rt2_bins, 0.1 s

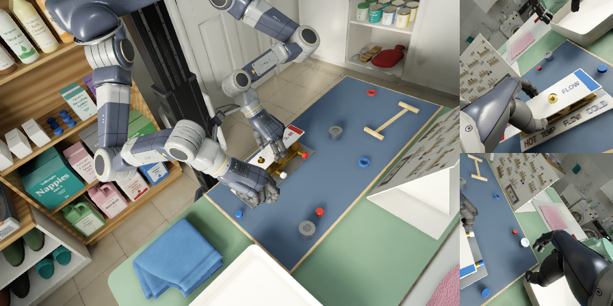R 542 -170 188, 0 0 -100, 82 57 0, 52, tips 15 13 124, 24 80 125, 6 80 126, -10 40 66, -21 39 60. L 415 -1 110, 0 0 -100, -100 0 0, 53, tips 15 -13 125, 23 -80 125, 7 -80 125, -10 -42 56, -22 -41 51. Base. Camera 894 -388 780, -62 33 -71, 64 74 -22

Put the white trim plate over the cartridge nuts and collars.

0 128 128 128 128 128 128 117 128 128 128 128 128 128 128 128 128 128 128 128 128 128 128 128 128 127 128 128 128 154 128 128 128 128 128 128 128 128 128 128 128 128 128 128 128 128 128 128
